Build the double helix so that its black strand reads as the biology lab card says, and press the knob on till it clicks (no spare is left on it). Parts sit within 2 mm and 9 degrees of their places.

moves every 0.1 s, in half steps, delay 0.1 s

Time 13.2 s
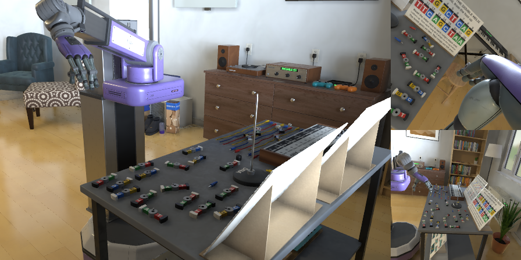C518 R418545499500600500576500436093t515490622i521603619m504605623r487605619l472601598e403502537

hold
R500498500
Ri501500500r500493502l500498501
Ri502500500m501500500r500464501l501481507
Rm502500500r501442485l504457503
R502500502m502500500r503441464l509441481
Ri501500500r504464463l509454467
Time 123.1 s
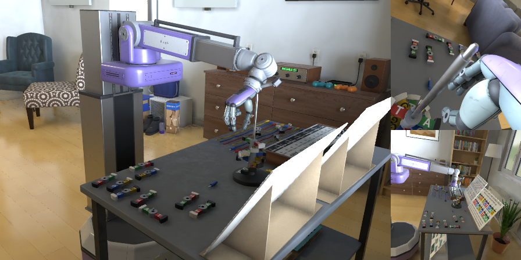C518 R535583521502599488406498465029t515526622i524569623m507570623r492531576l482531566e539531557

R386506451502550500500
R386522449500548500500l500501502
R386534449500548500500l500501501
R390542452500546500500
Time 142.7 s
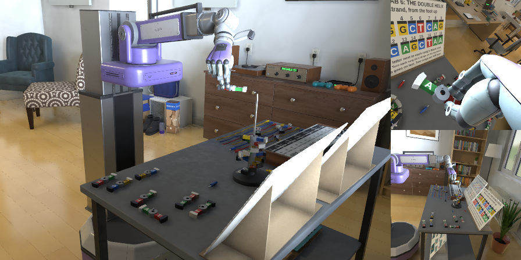C518 R527548520510599495474498403009t515535621i523559622m507558623r492529564l483531557e509503570

R582480476498436496500
R568492480498448496500
R550500486498464498500
R530504492500478498500
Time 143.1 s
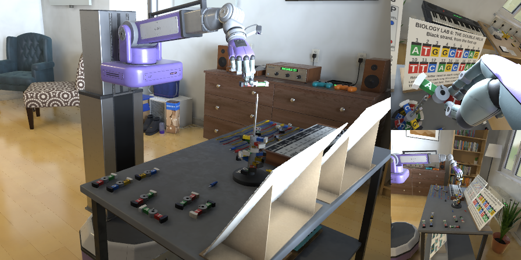C518 R542544516512599498513497401009t515535621i523559622m507558623r492529564l483531557e512500563

hold
hold
hold
hold
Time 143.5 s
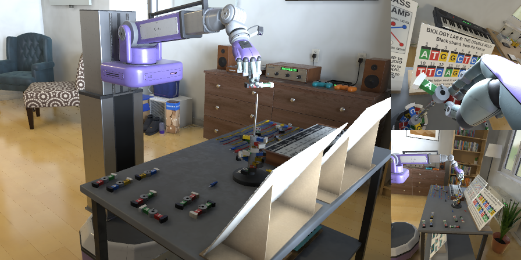C518 R545545515512599499520497402009t515535621i523559622m507558623r492529564l483531557e514500561

hold
R498516500498500502500
R496532502496500504500
R496538502
R498530502
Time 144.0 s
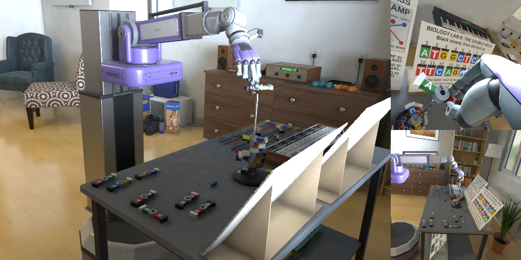C518 R545548515511599498520496402009t515535621i523559622m507558623r492529564l483531557e514503562

R498520500
R498512500
R498508500
hold
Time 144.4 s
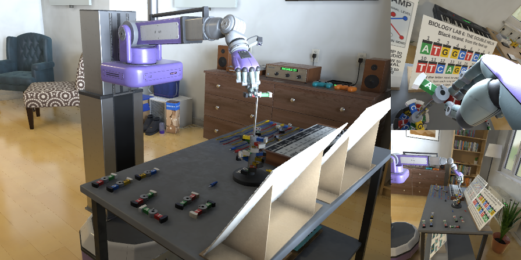C518 R545553515511599498520496402009t515535621i523559622m507558623r492529564l483531557e514507562

R500502502
hold
R500502500
R500502500
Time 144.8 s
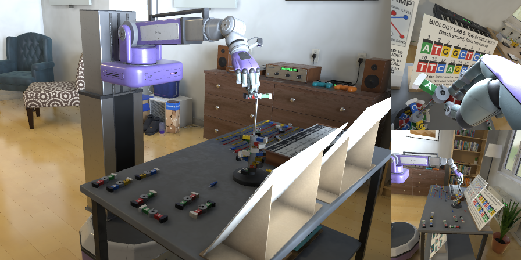C518 R545554516511599498520496402009t515535621i523559622m507558623r492529564l483531557e514508562

R498502500
hold
hold
hold
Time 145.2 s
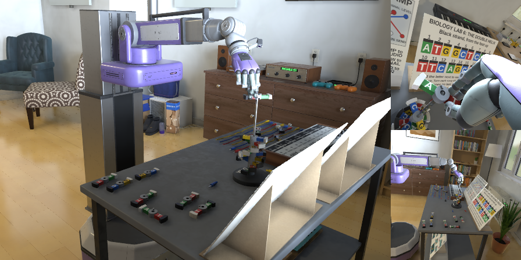C518 R545554516511599498520496402009t515535621i523559622m507558623r492529564l483531557e514508562

R498516500
R498536500
R498560500
R498576500
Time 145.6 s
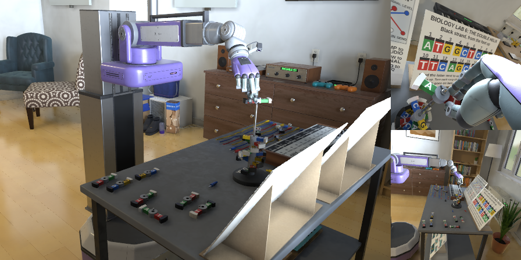C518 R545559516511599498520496402009t515535621i523559622m507558623r492529564l483531557e514511562

R498586500
R500588500
R500580500
R498566502
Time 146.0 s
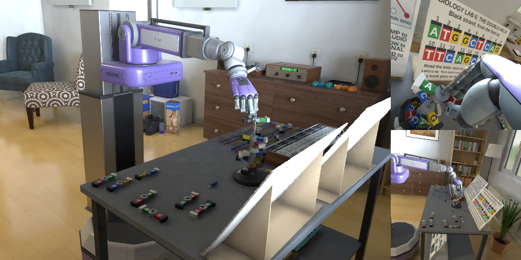C518 R545576515511599498520496402009t515535621i523559622m507558623r492529564l483531557e514524562

R498546500
R498532500
R498518500
R498510500
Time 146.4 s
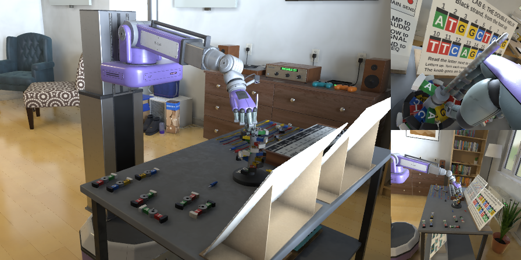C518 R545585515511599498520496402009t515535621i523559622m507558623r492529564l483531557e514533562

hold
hold
hold
R500498502500506500500t500507498i500498500m499494497r500500499
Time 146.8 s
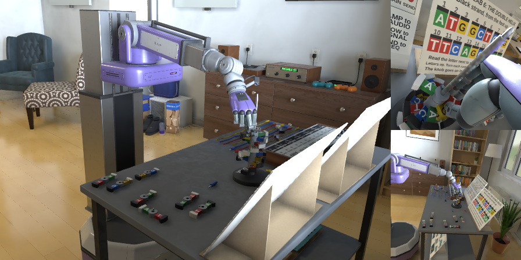C518 R545586515511599498520496402009t515535621i523559622m507558623r492529564l483531557e514534562

R498496502498512500500t499500500i500499500m500499500r500501500
R498496502t500499500i500501500m500501500r499500500
R498498502500504500500i500501500r500500499
Rt500500499i500502500m500501500r500500499
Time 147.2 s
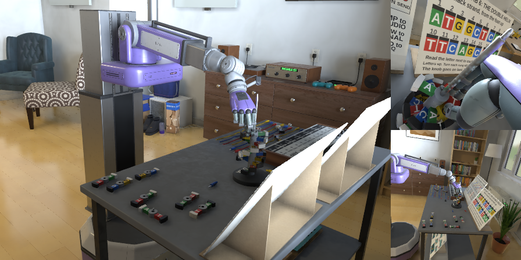C518 R545586516511599496515495401012t515533622i523560622m507559623r492529565l483531557e515534563

R498496500t500499500i500502500
R498490500t500495500i500506500m500505500r500500501l500500501
R496482500t500493500i500509500m500509499r500499505l500500502
R488472498r499499506l500500509
